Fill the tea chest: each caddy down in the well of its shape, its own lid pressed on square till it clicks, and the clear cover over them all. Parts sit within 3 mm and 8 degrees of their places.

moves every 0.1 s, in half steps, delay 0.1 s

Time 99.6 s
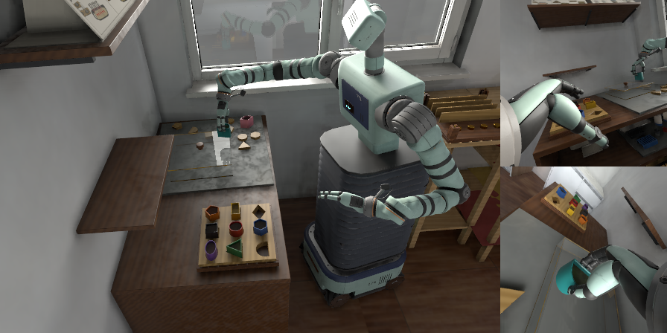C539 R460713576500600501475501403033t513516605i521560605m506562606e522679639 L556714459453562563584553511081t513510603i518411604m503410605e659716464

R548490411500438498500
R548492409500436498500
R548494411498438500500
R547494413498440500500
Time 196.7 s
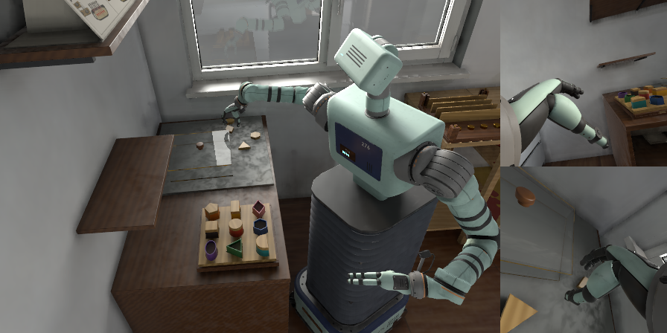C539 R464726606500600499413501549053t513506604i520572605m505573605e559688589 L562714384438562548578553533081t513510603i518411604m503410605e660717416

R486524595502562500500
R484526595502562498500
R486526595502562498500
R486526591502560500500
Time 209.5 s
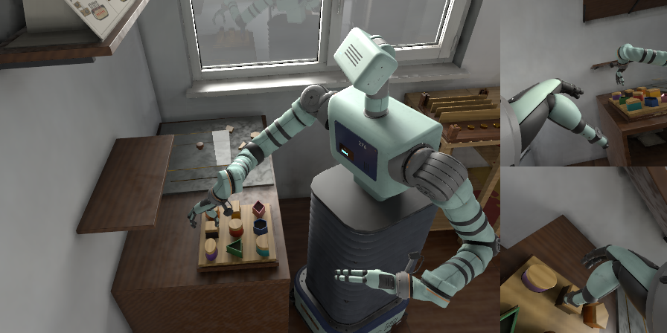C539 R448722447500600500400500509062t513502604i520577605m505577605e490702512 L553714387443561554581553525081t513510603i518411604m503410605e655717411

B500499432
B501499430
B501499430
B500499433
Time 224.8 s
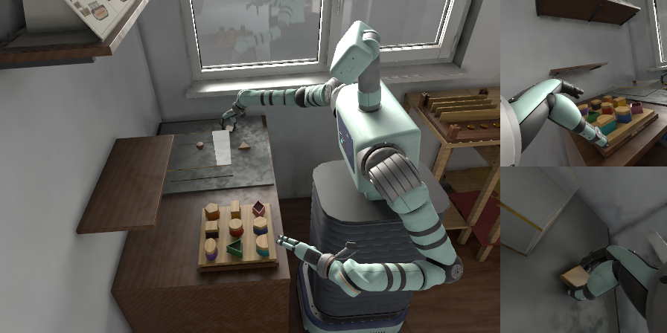C539 R458748627500600500402500522036t513514605i520563605m505563605e549693599 L519714412470562573584553490081t513510603i518411604m503410605e620717392

Rt503535486
Rt503537485i498479494m499480493
R502494498t503536485
hold
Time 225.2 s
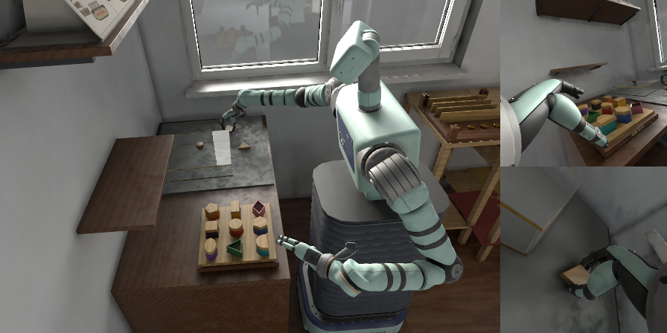C539 R458748627500600500402500522033t513517604i519563605m505563605e549693599 L519714412470562573584553490081t513510603i518411604m503410605e620717392

hold
hold
R502476494500496500500
R505454486500492500500
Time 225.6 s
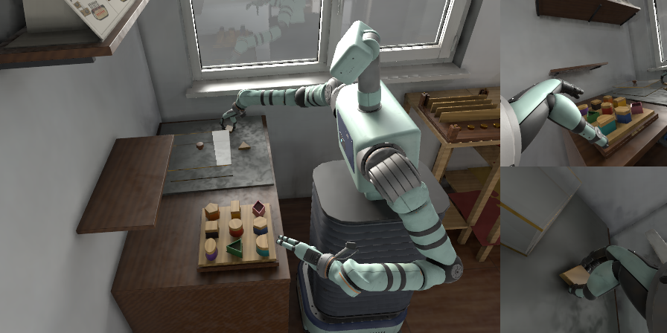C539 R458747627500600500402500522033t513517604i519563605m505562605e549693599 L519714412470562573584553490081t513510603i518411604m503410605e620717392

R508436468500484500500t502535486i499480495m500482493
R513426449500474500500e527480518
R519420427498460500500
R521424411498450500500t503534487i499482495m500482494
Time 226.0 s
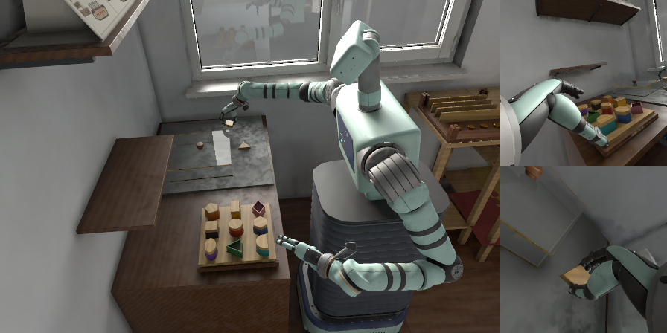C539 R460733618500600500400499506033t512517604i520562605m505562605e554689602 L519714412470562573584553490081t513510603i518411604m503410605e620717392

R522448399498444500500t503533488m500483494
R525474391498442498500t503532488
R525486389498440498500t503531489i498484496
R525488389498438500500m498484494
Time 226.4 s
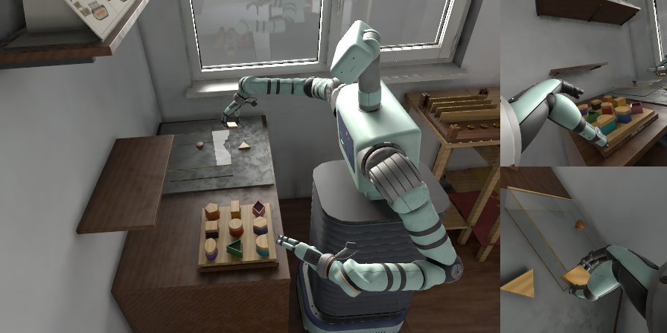C539 R466725596500600501407500464033t511517604i521562605m506562605e559685605 L519714412470562573584553490081t513510603i518411604m503410605e620717392

R525490389498438500500t504531489
R527492387498438500500
R527492387498438498500e471516486
R525492389498438498500
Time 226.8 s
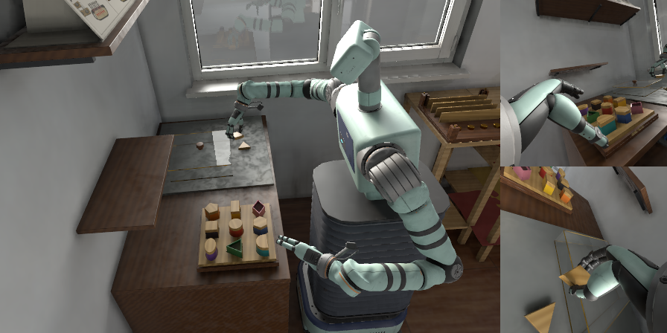C539 R471723572500600501433501426033t511516604i521562605m505562605e557686604 L519714412470562573584553490081t513510603i518411604m503410605e620717392

R525494389498438500500
R525494387498438500500
R525494387498438498500
R525496387498438498500
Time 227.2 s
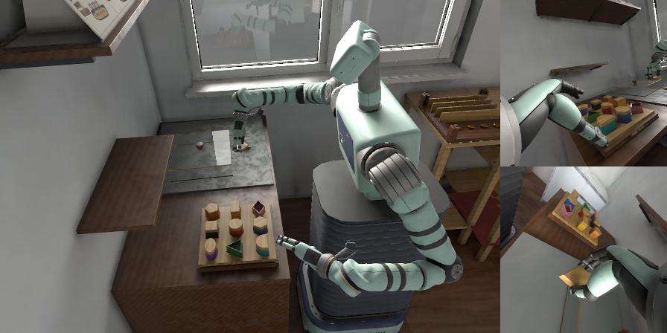C539 R477723548500600501474501403033t512516604i521562605m505562605e548689600 L519714412470562573584553490081t513510603i518411604m503410605e620717392

R527498389498438500500e435522452
R527498389498440500500t505531489e431524444
R525498387498440500500
R525500387498440500500
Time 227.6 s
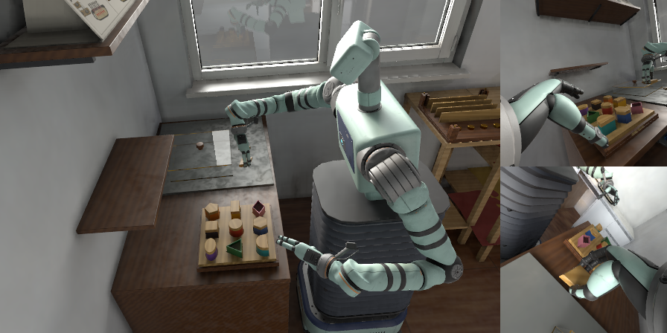C539 R483723523500600501520501402033t512516604i521562605m505562605e533693590 L519714412470562573584553490081t513510603i518411604m503410605e620717392

R525500389498440500500
R527502391498440500500
R527504393500440500500e438506402
R524504395500442500500
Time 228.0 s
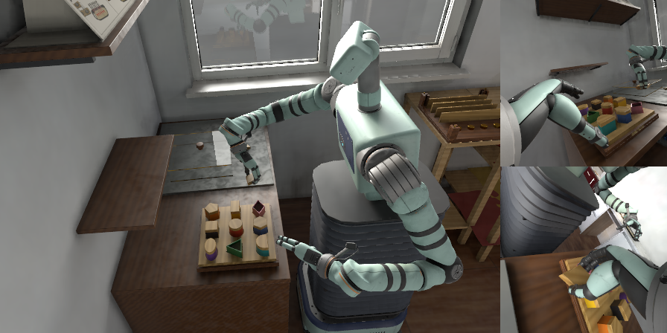C539 R488724499500600500562500422033t513516604i521562605m505562605e517694573 L519714412470562573584553490081t513510603i518411604m503410605e620717392

R522508407498450500500
R521514425498458500500
R513520453500474502500
R507524476500488502500
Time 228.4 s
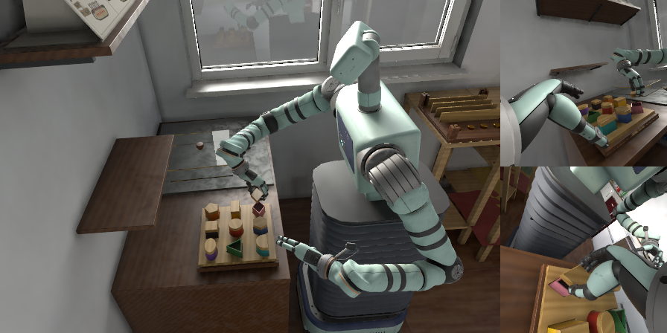C539 R493728480501600500586500449033t513516604i521562605m505562605e508694552 L519714412470562573584553490081t513510603i518411604m503410605e620717392

R504516492498496500500
hold
hold
R502496502500500502500
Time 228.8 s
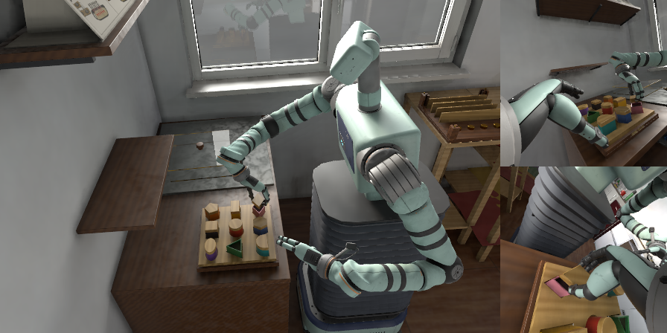C539 R493731478501600500588500452033t513516604i521562605m505562605e508696548 L519714412470562573584553490081t513510603i518411604m503410605e620717392

hold
hold
R502502502500502500500
R502506500500504500500
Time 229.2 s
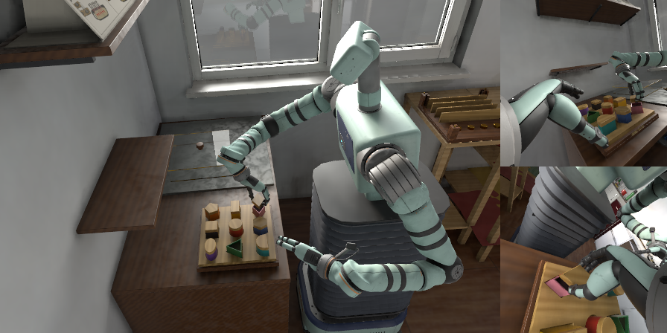C539 R493731478500600500588500452033t513516604i521562605m505562605e508696548 L519714412470562573584553490081t513510603i518411604m503410605e620717392

R500508500500504500500
R500508502500504500500
R502508502
R502508500
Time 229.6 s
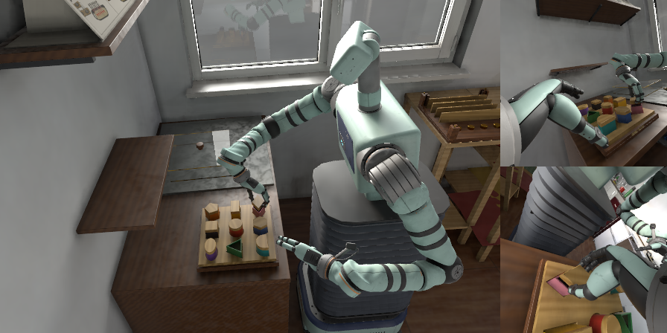C539 R493733478500600500586500450033t513516604i521562605m505562605e509697548 L519714412470562573584553490081t513510603i518411604m503410605e620717392

R502506500
R502506502
R502508502
R502508502
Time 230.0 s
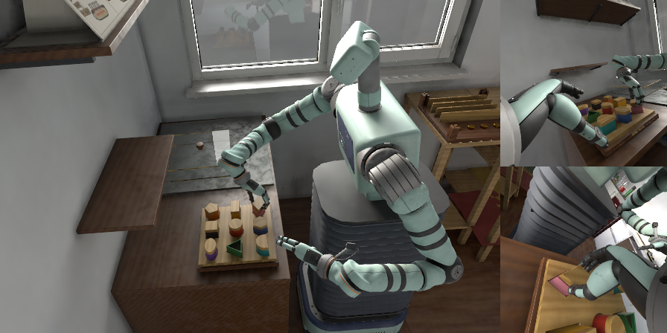C539 R493736478500600500586500450033t513516604i521562605m505562605e510699547 L519714412470562573584553490081t513510603i518411604m503410605e620717392

R502508502
R502510502
R502512502t503535487i497482495m500483494
R500516502t504538485i497481495m500482494e508516493
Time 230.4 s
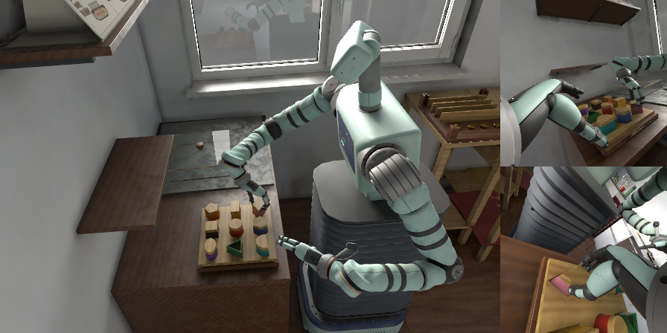C539 R493737478500600500586500450033t513516604i521562605m505562604e510699547 L520714412470562573584553490081t513510603i518411604m503410605e620717392

hold
hold
hold
R500506502t501520495i499490498m499491498
R502500502t499500500i500499500m500499500
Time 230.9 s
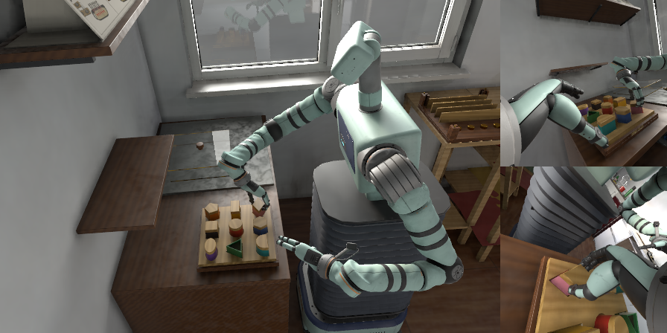C539 R493737478500600500586500450033t513516604i519562605m506562604e511700547 L520714412470562573584553490081t513510603i518411604m503410605e620717392

R502498502t500499500i500501500m500501500
R500498502t500499500i500502500m500501500
R502496502t500499500i500502500m500502500
R502492502t500498500i500502500m500502500
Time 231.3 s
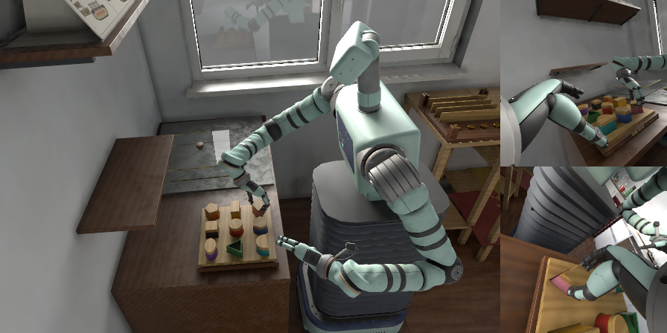C539 R493737478500600500586500450038t513514604i520564605m505564605e511700547 L519714412470562573584553490081t513510603i518411604m503410605e620717392

R502476506500502500500t500491499i500508500m500509500
R501462516500508500500t500496500i500504500m500505500
R495460544500522500500t500493500i500508500m500508500
R492464572500536500500t500491500i500510500m500511500
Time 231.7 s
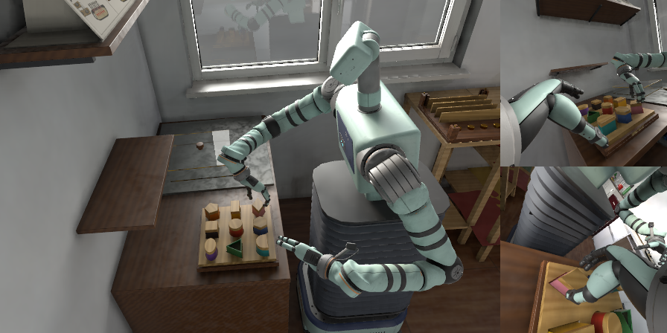C539 R493731481500600500584500445049t513508604i520570605m505570605e510698550 L519714412470561573584553490081t513510603i518411604m503410605e620717392

R490474596498548500500t500492500i500508500m500508500
R487484611500556500500t500495500e560502604
R487492617500558498500e570502598
R485498615500560498500e577498591
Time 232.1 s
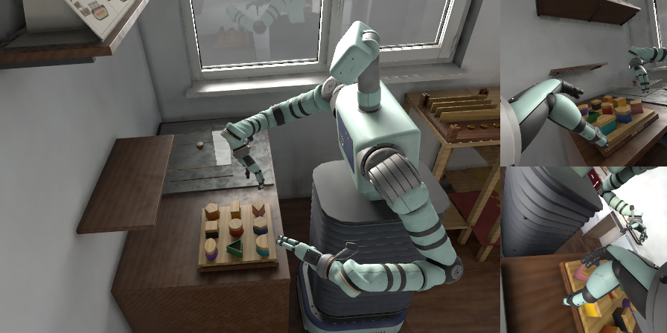C539 R489726502500600500557500418066t513500604i520578605m506579605e518697571 L519714412470562573584553490081t513510603i518411604m503410605e620717392

R485502615500560498500e579494581
R485504615500558500500e582490571
R487506613502558500500e580490561
R487508613502558500500e577490549
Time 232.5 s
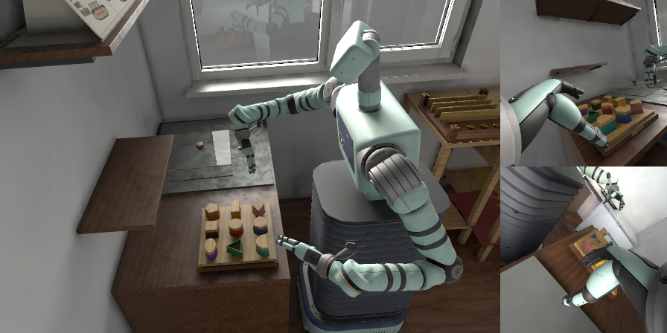C539 R485727528500600499514499401066t513499604i520578605m506579605e536696590 L519714412470562573584553490081t513510603i518411604m503410605e620717392

R485510613502558500500e576490541
R485510615500560500500e570490532
R487514615500560500500e565492524
R487516613502558500500e555494517
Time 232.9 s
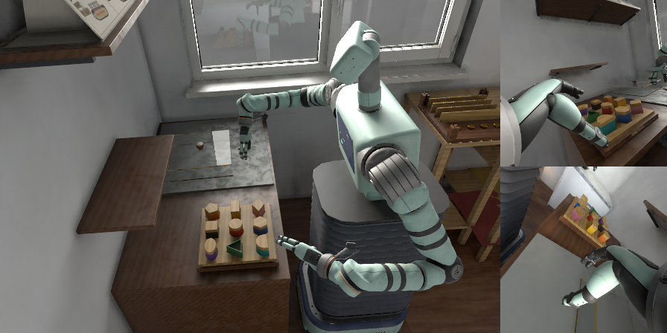C539 R482730554500600499468499405066t513499604i520578605m506579605e553693600 L519714412470562573584553490081t513510603i518411604m503410605e620717392

R485518611502558500500e547498511
R485520607502556500500e538502506
R488522595502550500500e528506500
R491528576502542500500
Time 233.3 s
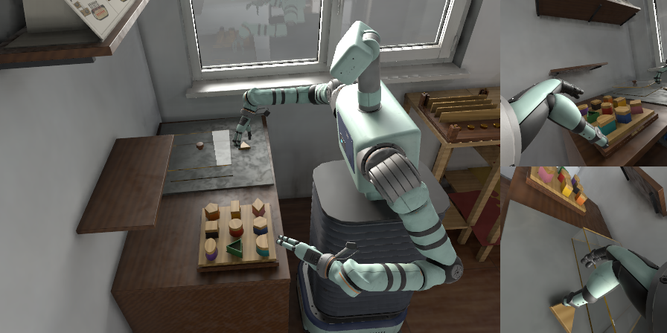C539 R478734579500600499431500427066t513499604i520578605m506579605e563692603 L519714412470562573584553490081t513510603i518411604m503410605e620717392

R495530546502526500500
R499530520502512500500
R500518506
hold
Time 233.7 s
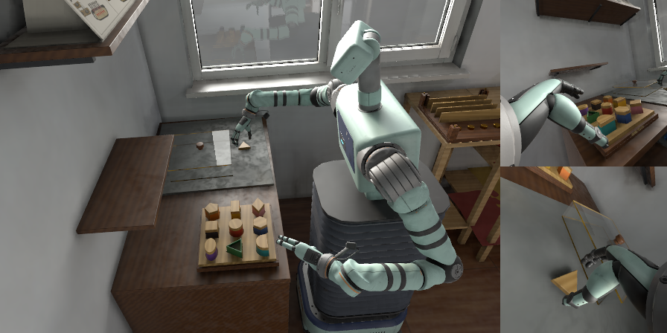C539 R477741588501600499420500440066t513499604i520578605m506579605e566695602 L519714412470562573584553490081t513510603i518411604m503410605e620717392

hold
hold
R502504498
R500510498500502502500
R500514498
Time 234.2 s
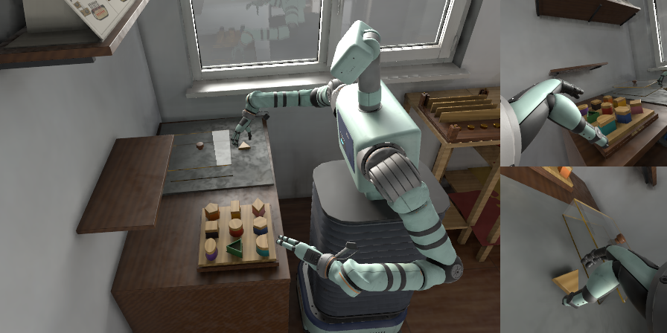C539 R477742588500600500420500440066t513499604i520578605m506579605e566696601 L519714412470562573584553490081t513510603i518411604m503410605e620717392

R502518498
R502516496
R500512498t500503500i500497500m500497500
R500506500502500500500t500509500i500492500m500491500
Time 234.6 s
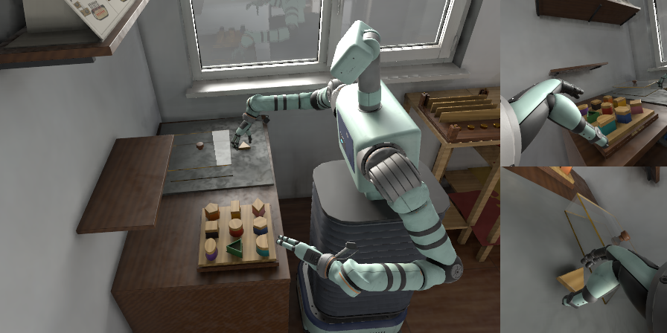C539 R477746587500600500419500441066t513499604i520578605m506579605e566698600 L519714412470562573584553490081t513510603i518411604m503410605e620717392

R502502500t500512500i500488500m500488500
Rt500512500i500488500m500488500
R502498498t500511500i500488500m500488500
Rt500511500i500490500m500489500
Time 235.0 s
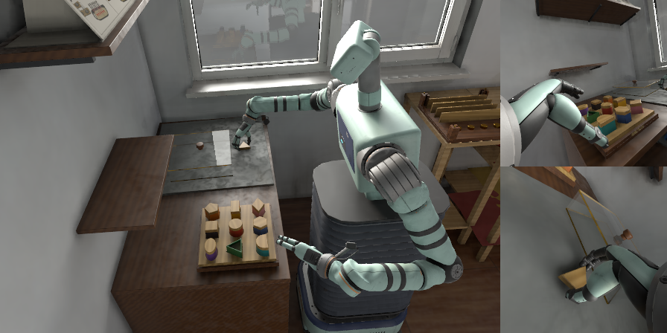C539 R477748588500600500419500441044t513510605i520567605m505567605e566699599 L519714412470562573584553490081t513510603i518411604m503410605e620717392

Rt500506499i500498499m500499499
Rt502521495i499493498m500494497
Rt503535489i498486496m500487495
Rt504535487i498482495m500484494
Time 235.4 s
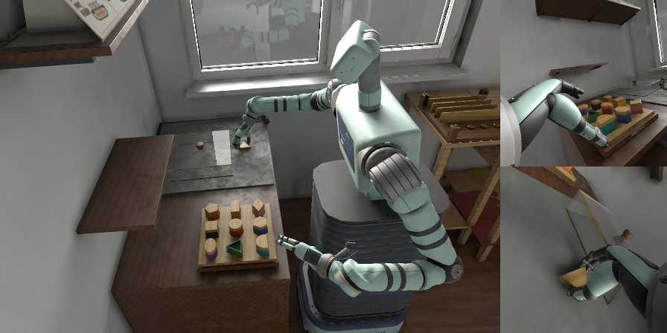C539 R477748588500600500419500441037t513514604i521564605m505564605e566699599 L519714412470562573584553490081t513510603i518411604m503410605e620717392

Rt504536486i497478494m500480493
R502494498i496477493m500480493
R502478494500498500500i495477493m500480493
R501462484500494500500t504534486
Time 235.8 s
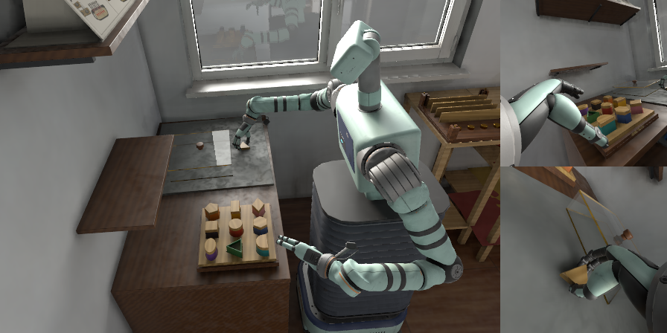C539 R477748587500600500419500441031t513518604i523562605m504562604e566699599 L519714412470562573584553490081t513510603i518411604m503410605e620717392

R498456460500484500500
R496454434500476500500i495479494m501483494
R495454412500468500500t503533487m501484494
R496454396498462500500t502531489i496480495m502485495
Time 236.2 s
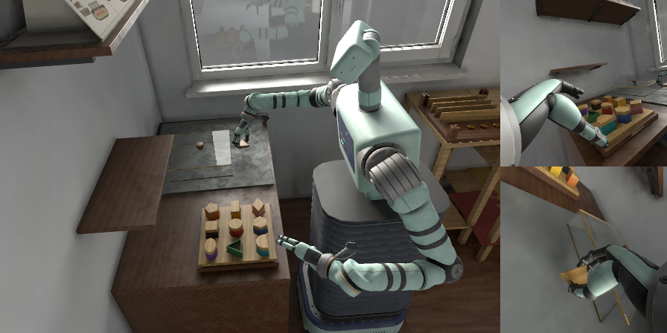C539 R476739579500600501427500432031t514518604i522562605m503560604e564695601 L519714412470562573584553490081t513510603i518411604m503410605e620717392

R495454389498458500500t502529490i496481495e446498491
R495456385498458500500t502528490m502486495e437502484
R495458383498458500500t501527491i496483495m501487495e429500478
R495460385500456500500t501525492i496483496m502487496e424500469
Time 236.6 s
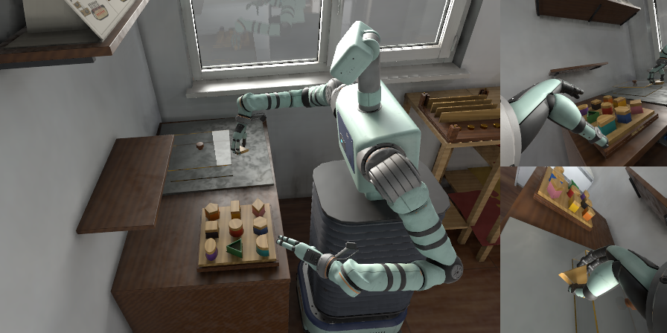C539 R475730555500600500450500413031t514518604i522562605m504561605e553694599 L519714412470562573584553490081t513510603i518411604m503410605e620717392

R495464383500456500500
R495470381498456500500m502488496
R495476381498456500500i495482495m501487496
R495480379498456500500t501526492i495481495
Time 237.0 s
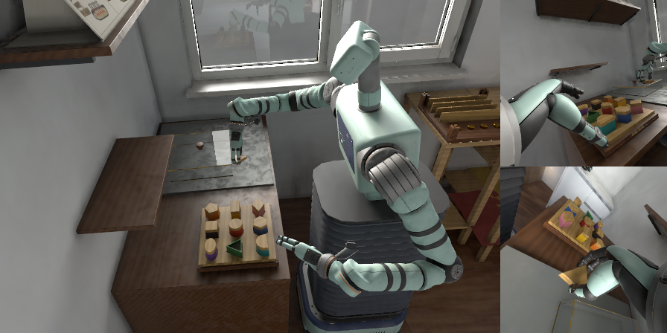C539 R474723530500600501481501402031t514518604i523562606m504561605e535694591 L519714412470562573584553490081t513510603i518411604m503410605e620717392

R495484381498456500500t502527491m501486495e419506419
R495486385498458500500t502528491i495481494e425504411
R496490402500464500500e441500418
R499494418500470502500
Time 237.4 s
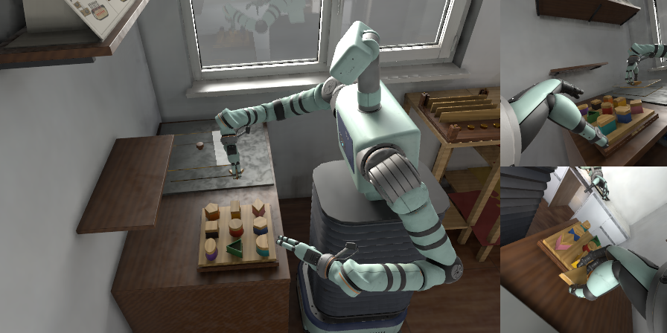C539 R473720504501600500515500401031t513517604i522562606m504561605e518694574 L519714412470562573584553490081t513510603i518411604m503410605e620717392

R500500440498478502500m502486495
R500500462498486500500t502529490i496481495
R501500482500492500500
hold
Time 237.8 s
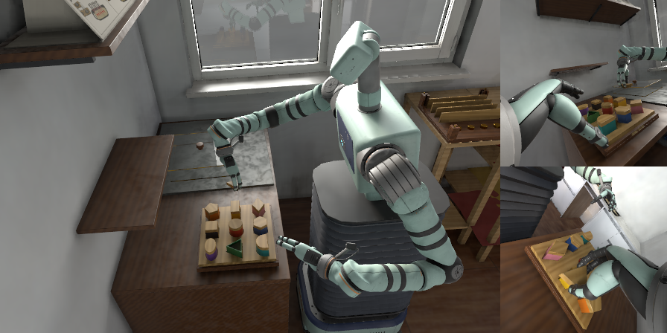C539 R473721489501600500532500405031t513517604i522562605m504561605e510693561 L519714412470562573584553490081t513510603i518411604m503410605e620717392

Rt502530490i495480494
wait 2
Rt503528490
R502498502
R500498504
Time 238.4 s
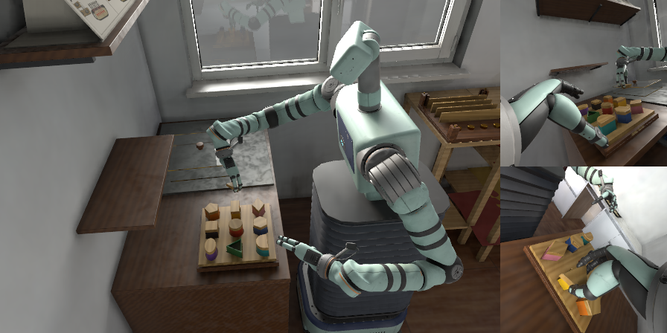C539 R472721489500600500534500406031t513517604i522561605m504561605e510693561 L519714412470562573584553490081t513510603i518411604m503410605e620717392

hold
hold
hold
B500503504
B502512518
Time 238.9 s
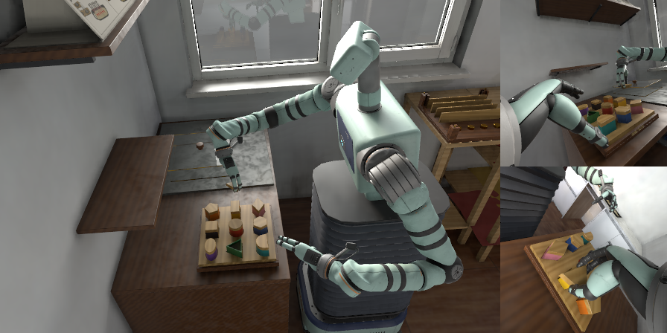C539 R472721489500600500534500406031t513517604i522561605m504561605e510693561 L519714412470562573584553490081t513510603i518411604m503410605e620717392

B503524535
B503534549
B504540557
B504540557
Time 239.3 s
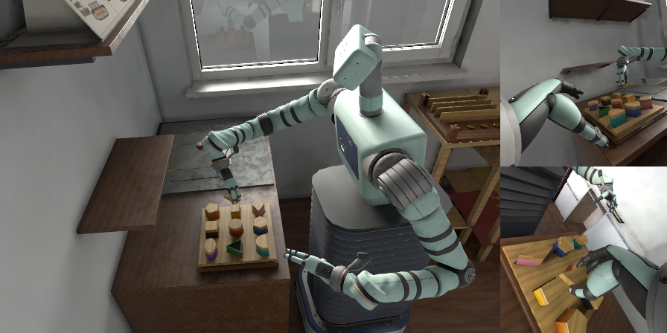C539 R471721468500600500543500409031t513517604i522561605m504561605e502693542 L525714396463562569585553498081t513510603i518411604m503410605e628717385

B503534550
Rt503529490i494479493 B502524536
B501511517
hold
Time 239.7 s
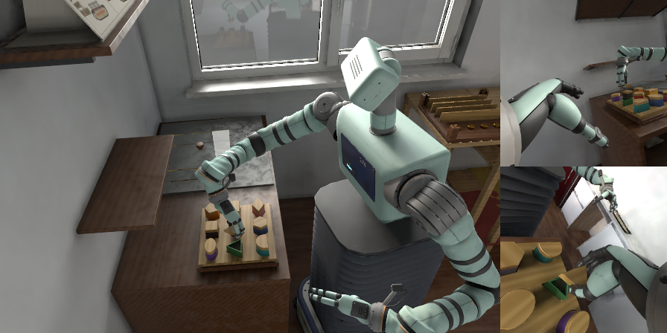C539 R474721433500600501556501417031t513517604i522562605m504561605e493693514 L539715370453561563584553512081t513510603i518411604m503410605e641717377

Rt503531490m502485495
Rt503531489
hold
Rt502531489
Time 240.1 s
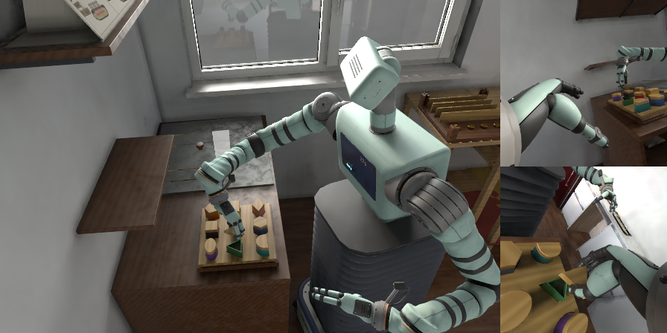C539 R474721434500600500556500417032t514517604i521562605m503560605e493693512 L539714371452562563584553512081t513510603i518411604m503410605e642717377

Ri496479494
hold
hold
Rt501530490i496480494
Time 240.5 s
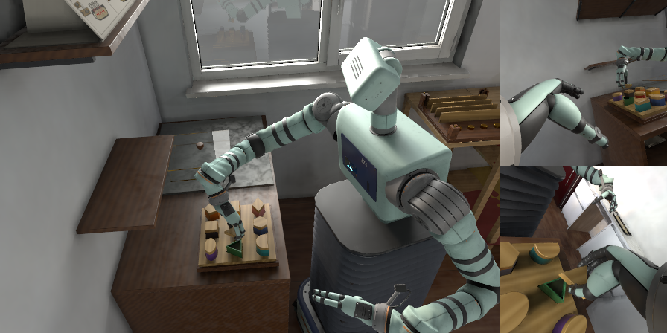C539 R474721433500600500556500417032t514517604i521562606m503560605e493693512 L539714370452562563584553512081t513510603i518411604m503410605e642717377

hold
R502506500
R502518500
R502530502t501529490m502486495
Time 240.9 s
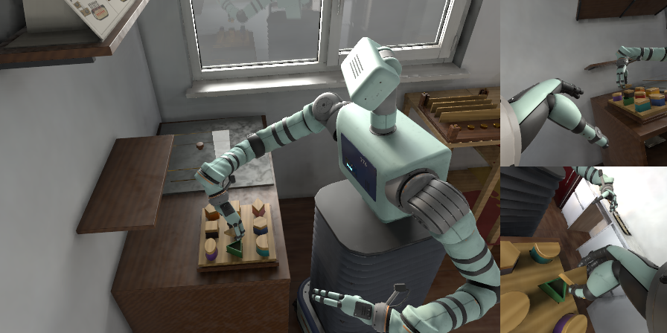C539 R474722433500600500556500417032t513517604i521562606m504560605e493694512 L539714370452562563584553512081t513510603i518411604m503410605e642717377

R502536502
R502532502
R502522500
R502512500
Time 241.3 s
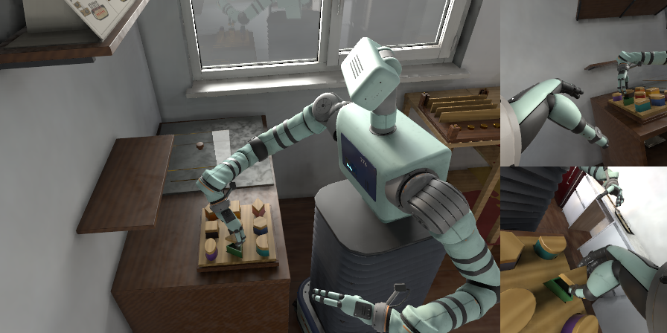C539 R474729433500600500556500417032t513517604i521562606m503560605e495698512 L539714370452562563584553512081t513510603i518411604m503410605e642717377

hold
hold
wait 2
R502498500
R502502500500502502500
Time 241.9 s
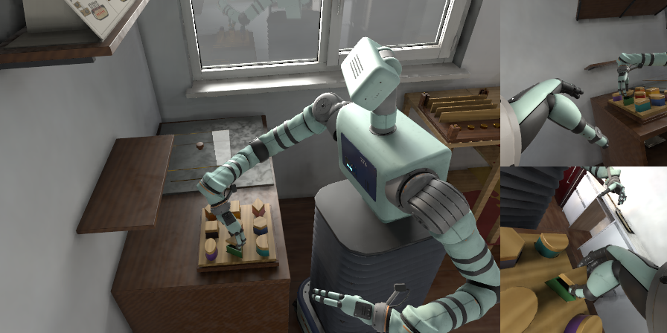C539 R474731433500600500556500417032t513517604i521562606m503560605e496699512 L539714370452562563584553512081t513510603i518411604m503410605e642717377

R500506502
R500508502498502500500
R502508500498502500500
R502506500
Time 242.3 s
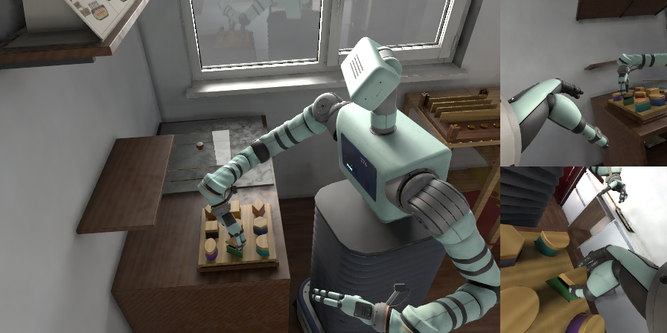C539 R474733433500600500555500416032t513517604i521562606m504560605e497700512 L539714370452562563584553512081t513510603i518411604m503410605e642717377

R502506502
R502508502
R502508502
R500508500
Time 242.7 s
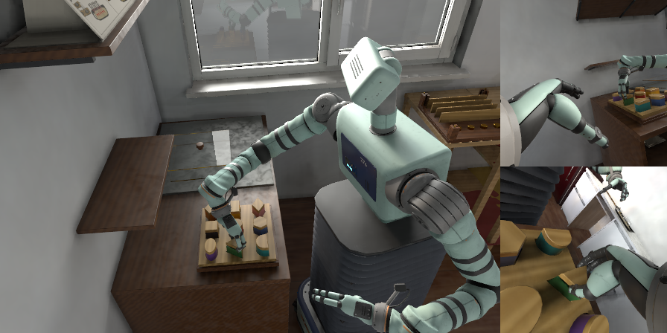C539 R474735433500600500555500416032t513517604i521562606m504560605e498701512 L539714370452562563584553512081t513510603i518411604m503410605e642717377

R500508500
R502508502
R502512502
R500518502
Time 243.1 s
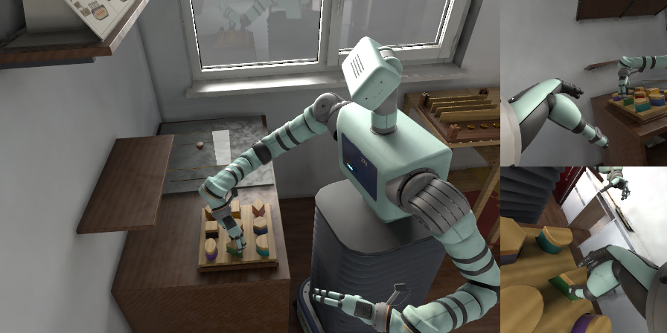C539 R474736433500600499555500416032t513517604i521562605m504560605e498701511 L539714371452562563584553512081t513510603i518411604m503410605e642717377

R500520502t503533488i497482495m501486495
hold
Rt504536486i497482494m501485495
Ri496482495
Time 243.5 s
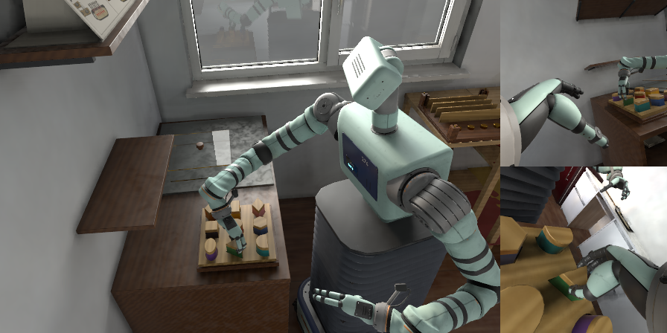C539 R474737433500600499555499416031t513516604i522560605m503560603e498702511 L539714371452562563584553512081t513510603i518411604m503410605e641717377

Rm501484496
R500514502t502523494i497489498m501490498
R500506502t500504500i500498500m500498500
R500502502t500499500i500501500m500501500
R500500502t500499500
Rt500499500i499501500m500503501
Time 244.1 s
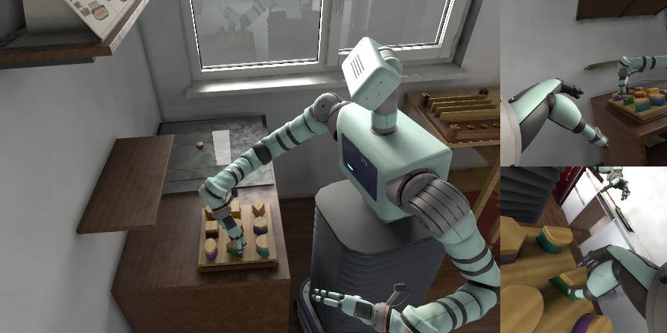C539 R474737433500600499555499416034t513514605i523562605m503560603e498701511 L539714370452562563584553512081t513510603i518411604m503410605e642717377

R502496502t500498500i499502500
R502488502t500492500i499507500m501509501
R502470502t500488500i499514500m501517501
R497458516500504500500t500489500i498516499m502518501
